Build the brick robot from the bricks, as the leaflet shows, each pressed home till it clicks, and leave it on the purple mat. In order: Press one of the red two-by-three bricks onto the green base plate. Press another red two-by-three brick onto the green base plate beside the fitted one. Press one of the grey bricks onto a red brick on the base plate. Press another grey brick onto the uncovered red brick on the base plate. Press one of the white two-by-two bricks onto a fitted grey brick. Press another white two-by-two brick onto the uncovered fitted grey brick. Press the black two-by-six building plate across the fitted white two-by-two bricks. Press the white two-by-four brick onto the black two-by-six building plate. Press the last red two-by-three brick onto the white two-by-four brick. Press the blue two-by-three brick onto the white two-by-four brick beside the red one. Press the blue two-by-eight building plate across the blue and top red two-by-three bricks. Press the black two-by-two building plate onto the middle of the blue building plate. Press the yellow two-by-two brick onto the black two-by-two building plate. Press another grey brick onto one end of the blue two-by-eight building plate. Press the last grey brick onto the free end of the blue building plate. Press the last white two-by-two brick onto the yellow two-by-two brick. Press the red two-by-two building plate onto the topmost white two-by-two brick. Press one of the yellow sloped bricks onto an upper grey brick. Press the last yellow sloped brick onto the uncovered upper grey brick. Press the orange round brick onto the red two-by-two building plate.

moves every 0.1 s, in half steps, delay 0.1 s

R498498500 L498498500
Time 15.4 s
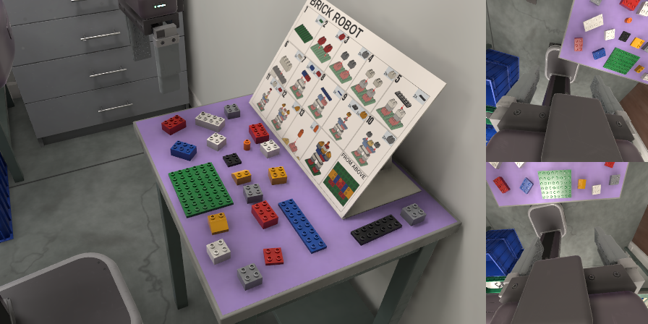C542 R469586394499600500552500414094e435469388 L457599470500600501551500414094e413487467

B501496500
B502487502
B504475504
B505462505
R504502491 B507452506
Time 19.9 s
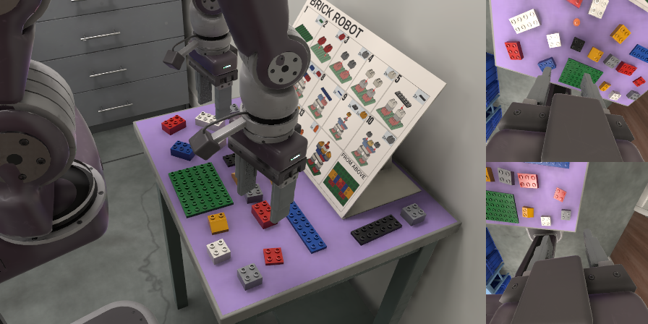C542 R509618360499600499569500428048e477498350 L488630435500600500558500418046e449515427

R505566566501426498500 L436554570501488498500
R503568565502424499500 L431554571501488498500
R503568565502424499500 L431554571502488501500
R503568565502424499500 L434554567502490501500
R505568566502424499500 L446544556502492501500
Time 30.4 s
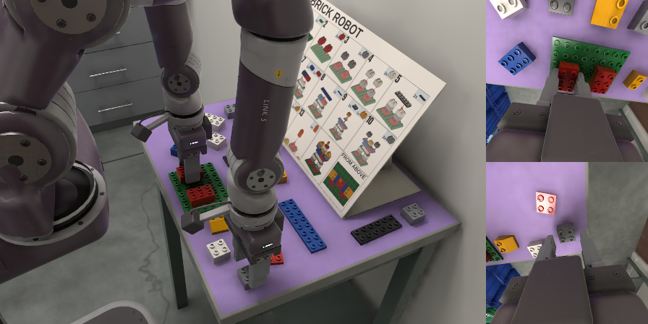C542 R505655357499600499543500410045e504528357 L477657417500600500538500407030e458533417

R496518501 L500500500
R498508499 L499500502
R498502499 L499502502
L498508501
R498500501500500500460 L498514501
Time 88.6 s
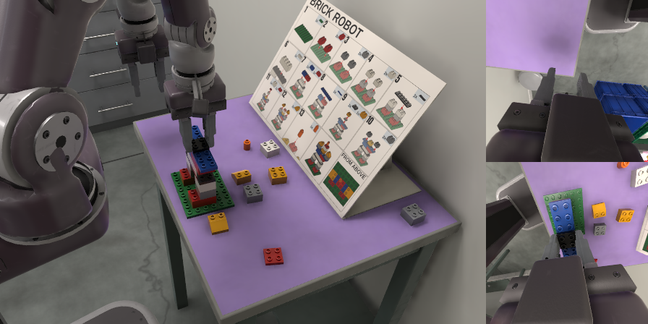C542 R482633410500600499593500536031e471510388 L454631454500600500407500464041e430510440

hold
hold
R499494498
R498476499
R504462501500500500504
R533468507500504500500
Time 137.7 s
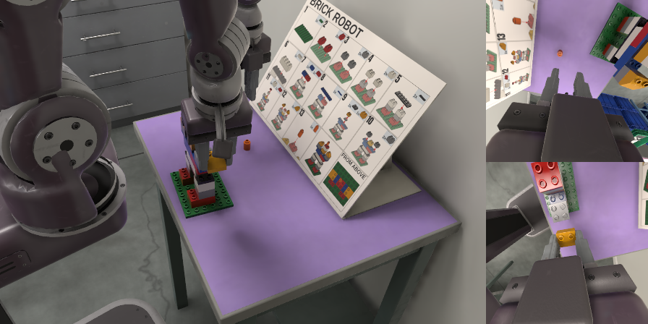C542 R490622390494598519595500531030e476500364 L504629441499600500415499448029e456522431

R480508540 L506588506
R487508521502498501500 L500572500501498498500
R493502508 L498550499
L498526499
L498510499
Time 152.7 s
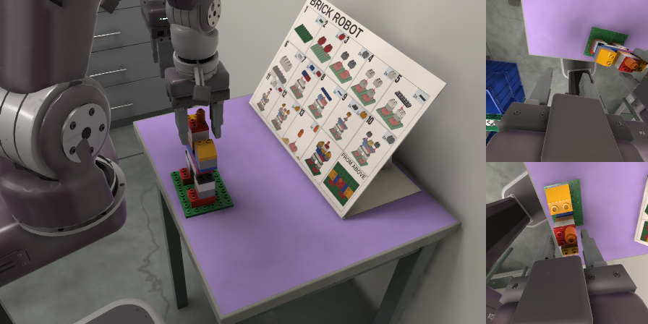C542 R483625406499600499594501534048e472503383 L466609440499600500534500406050e423499427

R498498499500500500460
R499498498500500500460
R499498498500500500460
R499498498500500500490
R498500499500500500490
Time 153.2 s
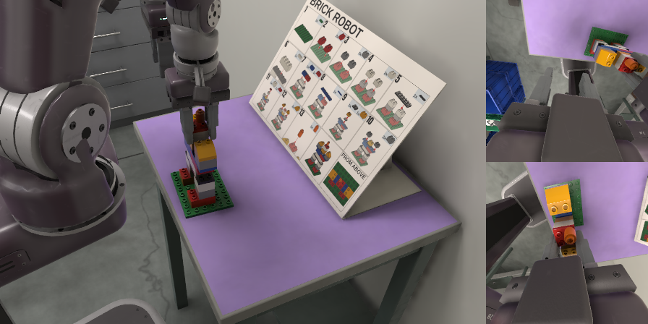C542 R484625406499600499594502534031e472503382 L466609440499600500534500406050e423499427

R498504499500500500490
R498508499
R499514498501500498500
R499518498502500499500
hold
R499520498501500498500
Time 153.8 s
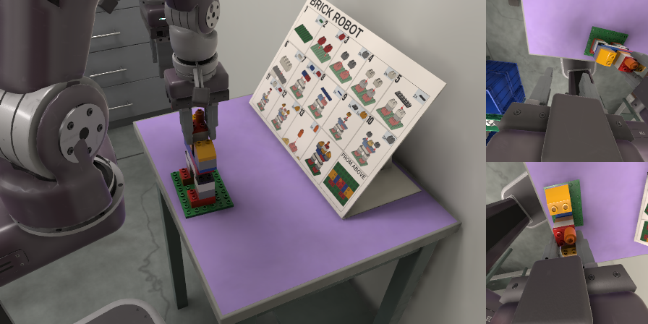C542 R483625406499600500594501534031e472503383 L465609439499600500534500406050e423499427

R499518498
R499516498
R499508498
R499500498
R499498498
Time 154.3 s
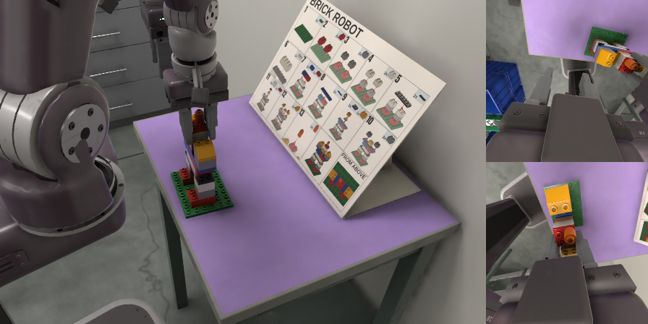C542 R483625406500600500594500534031e472503382 L465609440499600500534500406050e423499427

hold
hold
R498498499500500500513
hold
hold
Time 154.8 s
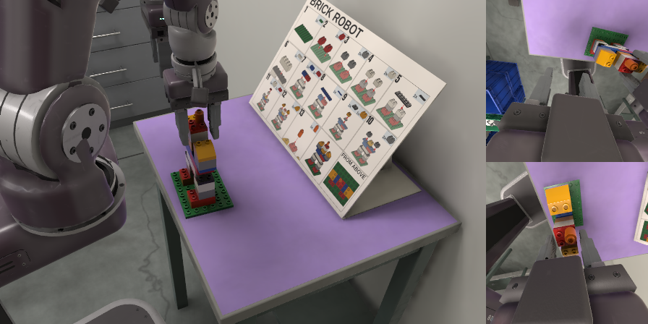C542 R483625406500600500594500534044e471503382 L466609440499600500534500406050e423499427

hold
R501490496
R505472491
R519464472501500498506
R540470443
R554478424
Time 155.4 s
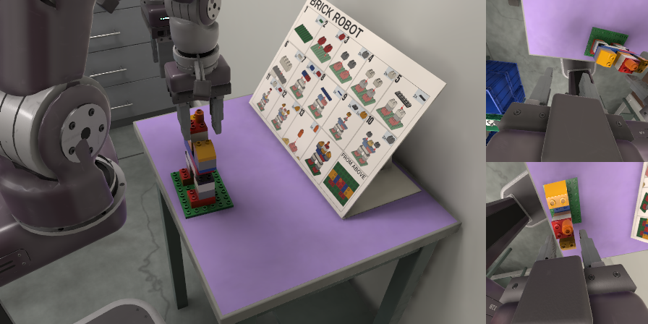C542 R485620403500600500594500534050e471500377 L466609440499600500534500406050e423499427

R559484415
R552488424
R541492439
R527496458
R516496476
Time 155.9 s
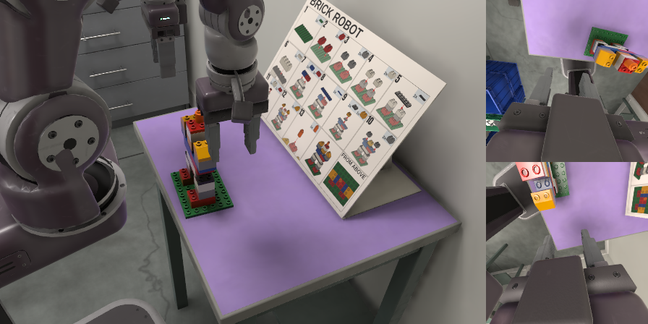C542 R499616384500600501594500534050e476496364 L466609440499600500534500406050e423499427

R507498490
hold
hold
R499498498
hold
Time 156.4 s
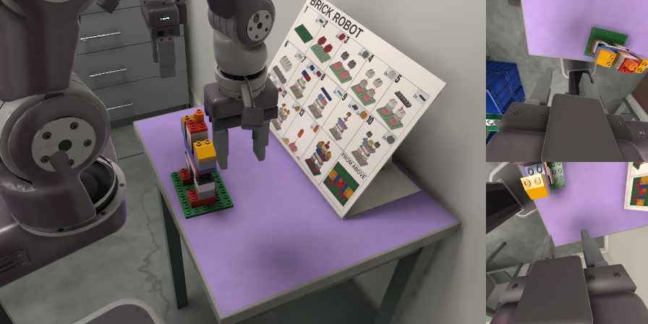C542 R501616381500600500594500534050e477496363 L466609440499600500534500406050e423499427

hold
hold
hold
hold
hold
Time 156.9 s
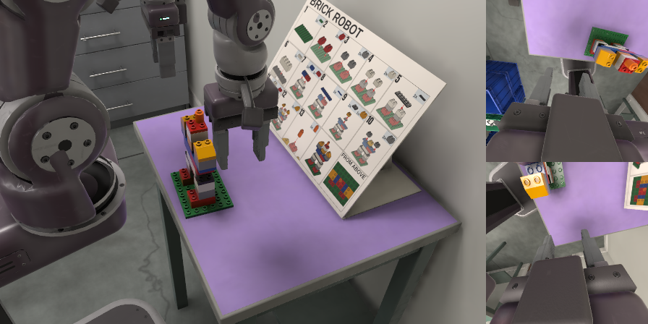C542 R501616381500600500594500534050e477496362 L466609440499600500534500406050e423499427

hold
hold
hold
hold
hold
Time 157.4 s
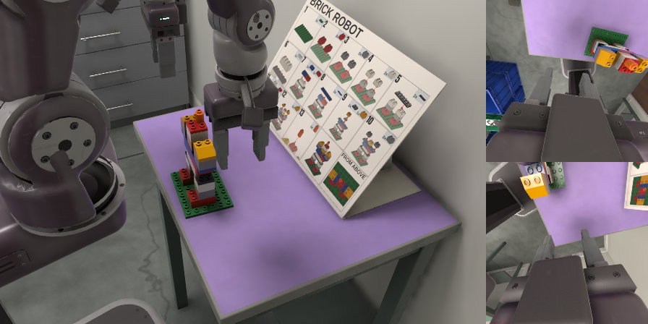C542 R501616381500600500594500534050e477496362 L466609440499600500534500406050e423499427

done
